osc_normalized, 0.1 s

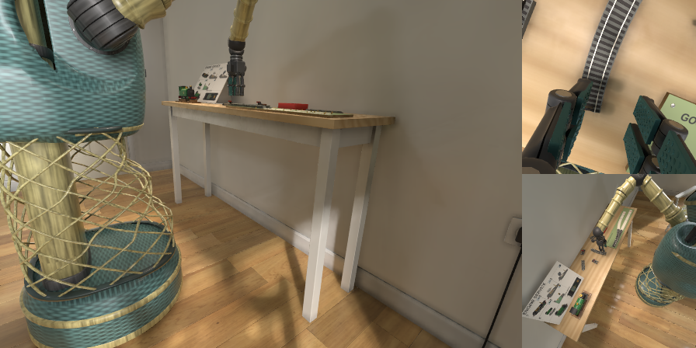R 663 111 873, -1 0 -100, 16 -99 0, 44. Base. Camera -23 -1083 855, 56 77 -29, 82 -58 4

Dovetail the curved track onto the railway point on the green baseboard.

[0.000, 0.000, 0.000, 0.000, 0.000, 0.000, 0.21, 0.015, 0.000, 0.022]
